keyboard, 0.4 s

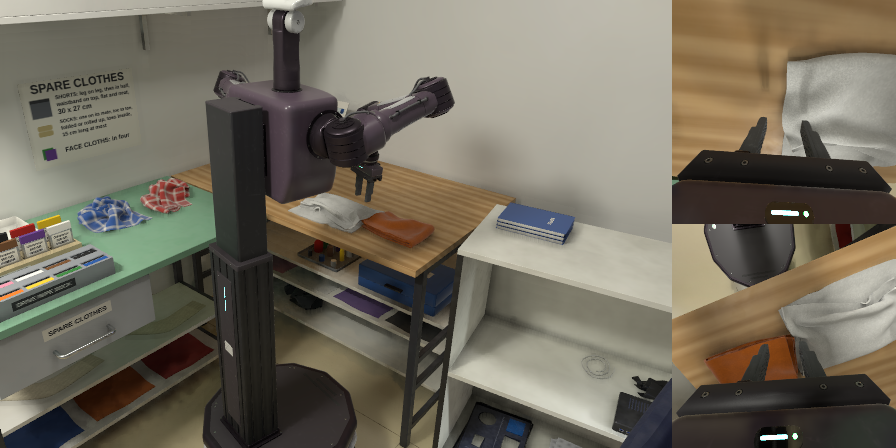R 105 724 1732, -8 99 7, -57 -10 81, 42. L -94 807 1974, 1 100 -1, 77 -2 -64, 48. Base. Camera 1661, 1 43 90, 100 -2 0

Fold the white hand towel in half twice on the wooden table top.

L> f22
